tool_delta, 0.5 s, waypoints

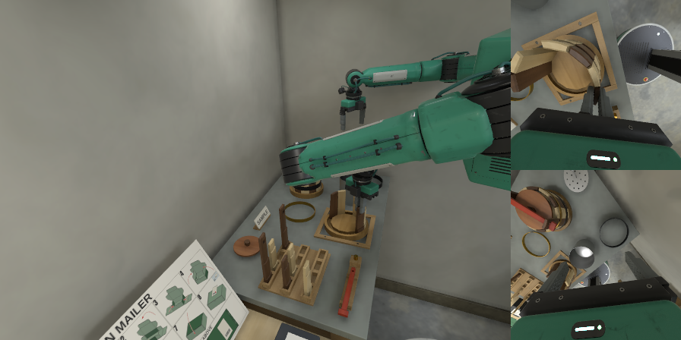R 408 428 1256, 1 100 1, 86 -1 50, 110. L 331 643 886, 0 100 0, 55 0 -83, 10. Base. Camera 770, -5 44 90, 99 11 0

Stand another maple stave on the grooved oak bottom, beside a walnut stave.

R500500500500500499500 L499500493500500500524 B500500500
